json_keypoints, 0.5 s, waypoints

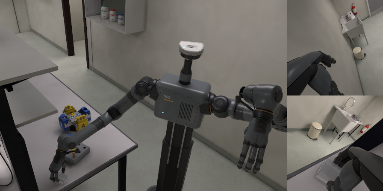R 507 -568 47, 0 0 -100, 100 2 0, 40, tips 17 19 123, 26 75 124, 6 75 124, -13 41 59. L 504 336 657, 0 0 -100, -100 0 0, 96, tips 17 13 122, 29 -106 123, 6 -107 125, -18 -107 121. Base. Camera 1189 210 1238, -79 -31 -53, -40 91 6
{"right": {"points": [507.5, -568.1, 167.2, 477.0, -568.8, 47.3, 537.1, -567.5, 47.0], "thumb": [16.5, 18.7, 123.4], "index": [26.1, 75.1, 124.4], "middle": [5.6, 75.5, 124.0], "ring": [-13.3, 40.9, 58.6]}, "left": {"points": [504.4, 336.4, 777.2, 446.3, 336.3, 657.2, 562.3, 336.4, 657.1], "thumb": [16.9, 12.7, 121.9], "index": [29.1, -106.0, 123.5], "middle": [5.6, -106.9, 124.6], "ring": [-18.0, -107.0, 121.0]}, "base": [0.0, 0.0, 0.000]}

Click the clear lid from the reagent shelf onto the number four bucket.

{"right": {"points": [475.5, -581.1, 271.3, 453.1, -575.2, 151.4, 497.0, -587.1, 151.2], "thumb": [18.3, 38.7, 119.4], "index": [25.1, 64.2, 122.9], "middle": [5.6, 64.7, 121.3], "ring": [-13.4, 42.7, 56.3]}, "left": {"points": [504.3, 336.4, 777.3, 446.2, 336.3, 657.4, 562.2, 336.3, 657.3]}}
